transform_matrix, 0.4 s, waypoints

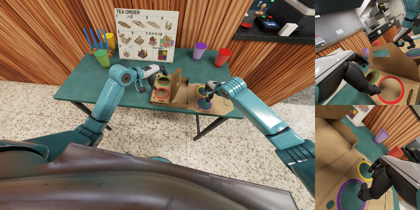R 564 -197 23, 1 0 -100, 100 4 1, 24, tips 16 20 106, 17 74 108, 6 44 74. L 537 77 116, 23 -37 -90, -82 42 -38, 78, tips 15 0 124, 21 -93 125, 4 -93 125. Base. Camera 147 13 533, 50 10 -86, 20 -98 0
right matrix: -0.043 0.999 0.007 0.564 0.999 0.043 -0.001 -0.197 -0.002 0.007 -1.000 0.023; gripper: 0.024; thumb: 0.016 0.020 0.106; index: 0.017 0.074 0.108; middle: 0.006 0.044 0.074
left matrix: -0.517 -0.825 0.230 0.537 -0.829 0.415 -0.374 0.077 0.213 -0.384 -0.899 0.116; gripper: 0.078; thumb: 0.015 0.000 0.124; index: 0.021 -0.093 0.125; middle: 0.004 -0.093 0.125
base: 0.000 0.000 0.000

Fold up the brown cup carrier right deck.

right matrix: -0.043 0.999 0.008 0.565 0.999 0.043 -0.001 -0.197 -0.001 0.008 -1.000 0.014; gripper: 0.025; thumb: 0.017 0.019 0.107; index: 0.017 0.075 0.108
left matrix: -0.309 -0.947 0.093 0.567 -0.861 0.237 -0.450 0.078 0.404 -0.219 -0.888 0.111; middle: 0.004 -0.094 0.125
